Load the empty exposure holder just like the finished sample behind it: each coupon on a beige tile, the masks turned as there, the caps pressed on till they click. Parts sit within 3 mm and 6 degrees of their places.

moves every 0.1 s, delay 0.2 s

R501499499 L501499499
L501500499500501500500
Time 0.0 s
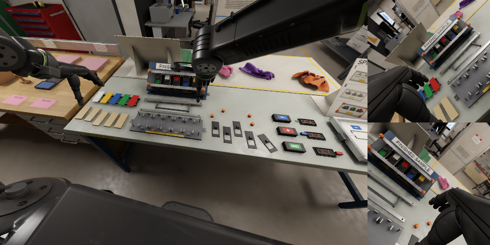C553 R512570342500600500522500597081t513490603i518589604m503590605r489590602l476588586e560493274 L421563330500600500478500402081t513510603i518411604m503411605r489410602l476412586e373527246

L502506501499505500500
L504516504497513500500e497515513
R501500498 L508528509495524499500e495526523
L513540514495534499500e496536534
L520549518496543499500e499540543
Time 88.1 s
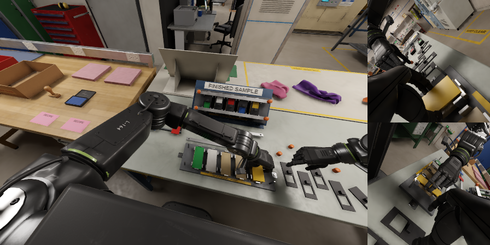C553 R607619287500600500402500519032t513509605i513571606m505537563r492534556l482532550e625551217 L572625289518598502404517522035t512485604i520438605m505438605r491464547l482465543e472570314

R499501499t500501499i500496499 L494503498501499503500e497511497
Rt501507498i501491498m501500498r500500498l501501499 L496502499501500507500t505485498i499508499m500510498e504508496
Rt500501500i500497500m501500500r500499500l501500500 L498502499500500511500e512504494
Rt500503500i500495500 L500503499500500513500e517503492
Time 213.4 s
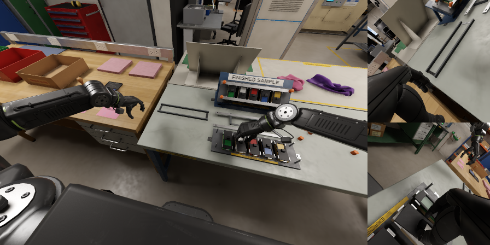C553 R563622319500600500401500511014t513520604i513558606m505537562r492534555l482532550e617550257 L440608349500600500445500416050t512492604i520430605m506429606r492466555l482467550e377553276

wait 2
Rt500505500i500494500
hold
R500500498i500494500
Rt500504500i500494500
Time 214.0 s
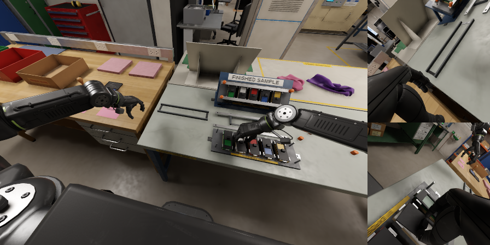C553 R563623318500600500401500511011t513523604i513556606m505537562r492534555l482532550e617550258 L440608349500600500445500416050t512492604i520430605m506429606r492466555l482467550e377553276

Rt500504500i501494500
Rt500504500i501493500
Rt500503499i501495498
Rt501508497i502490496m500500499r500500499l500501499
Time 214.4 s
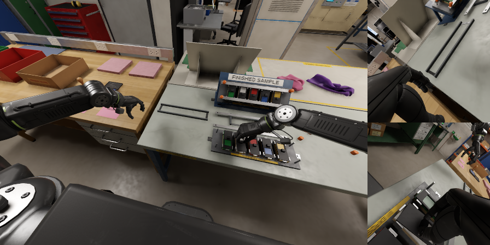C553 R563623318500600500401500511005t513526605i513551606m505537562r492534555l482532550e617550258 L440608349500600500445500416050t512492604i520430605m506429606r492466555l482467550e377553276

Rt502514495i503486494m500500497r500500497l500500498
R500498499t502516494i503486494
R500492499i501485494m500500497l501500498
R500487498500502502500t501515495m500500497r500500498l501501498
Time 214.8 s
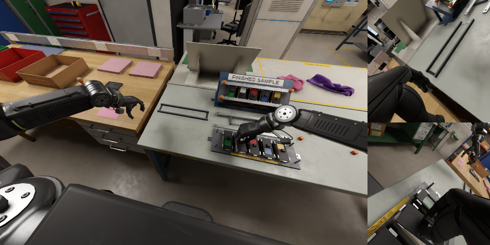C553 R563623318500600500401500511003t513527604i515548606m505537560r492534553l482533548e617550257 L440608349500600500445500416050t512492604i520430605m506429606r492466555l482467550e377553276

R500486497498505506500i501485494r500500498
R501490496496508509500m500500497r500500498l500500498
R501496497495508510500
R501501497495507509500m500500498r500500498l500500498
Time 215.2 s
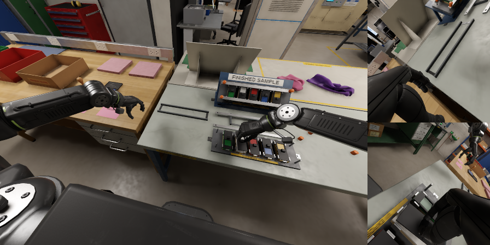C553 R563619318497600499401497514003t513527604i513548605m505537557r492534551l483533546e618550255 L440608349500600500445500416050t512492604i520430605m506429606r492466555l482467550e377553276

R501502498497505507500m500500498r500500498
hold
hold
Rt502515495m500501498r500501499l500501499
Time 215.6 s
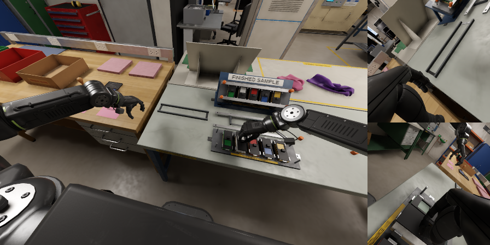C553 R563619317487599495403489522003t513527604i513548605m505537555r492534549l482533544e619552254 L440608349500600500445500416050t512492604i520430605m506429606r492466555l482467550e377553276

hold
hold
R499504499500501500500
R499508500499502500500r500501499l500501499
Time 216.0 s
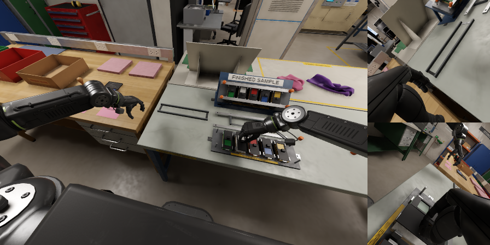C553 R563619317486599495403488522003t513527604i513548605m505538553r492535548l482534543e619552254 L440608349500600500445500416050t512492604i520430605m506429606r492466555l482467550e377553276

R499509500
R500506501
R501503502501501499500
R501501503502501499500
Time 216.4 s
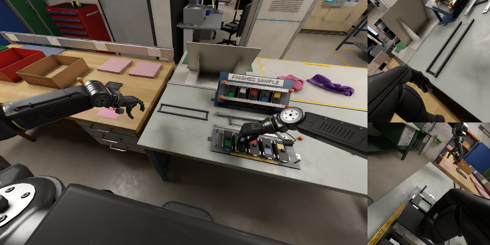C553 R563622318486599494404488524003t513527604i513548605m505538552r492535547l482535542e619553254 L440608349500600500445500416050t512492604i520430605m506429606r492466555l482467550e377553276

R501501501505501499500
R501502498508501498500
R503502496507501498500e504496492
R504501496505501497500
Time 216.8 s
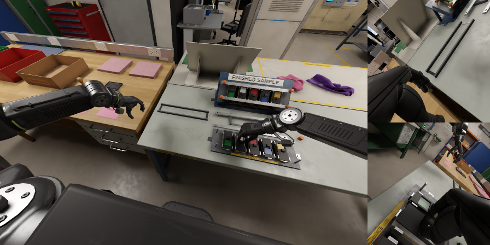C553 R563623318487599498404488525003t513527604i513548605m505538552r492535547l482535542e619554254 L440608349500600500445500416050t512492604i520430605m506429606r492466555l482467550e377553276

R502501498501501494500
R499501499499500491500
R497501499498500490500
R497501499498500492500
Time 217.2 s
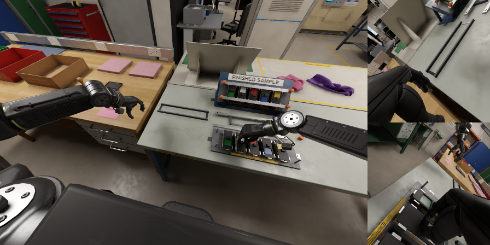C553 R564623318493600501403493525003t513527604i513549606m505538552r492535547l482535542e619551253 L440608349500600500445500416050t512492604i520430605m506429606r492466555l482467550e377553276

R498500499499500495500
hold
hold
hold
